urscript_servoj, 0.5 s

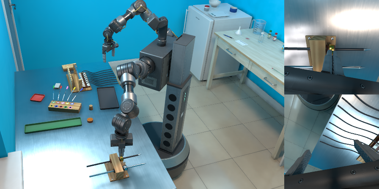R joints 137 -12 -121 93 -45 44 -160, 453 63 940, 0 0 -100, 0 100 0, 110. L joints 19 123 -138 62 39 55 -137, -127 836 880, 0 0 -100, -82 -58 0, 2. Torso joints 559. Base. Camera -691 1789 2009, 36 -74 -56, -88 -47 5
servoj([2.3936, -0.2061, -2.1065, 1.6197, -0.7834, 0.7667, -2.7942]) # right
rq_move(0) # right
servoj([0.3358, 2.1436, -2.4021, 1.0881, 0.6742, 0.9534, -2.3935]) # left
rq_move(251) # left
set_torso([0.559])
set_base([0.000, 0.000, 0.0000])

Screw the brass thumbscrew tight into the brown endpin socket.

servoj([0.3489, 2.1742, -2.3229, 1.1261, 0.5089, 0.9681, -2.0820]) # left
rq_move(190) # left
set_base([0.000, 0.000, -0.0001])
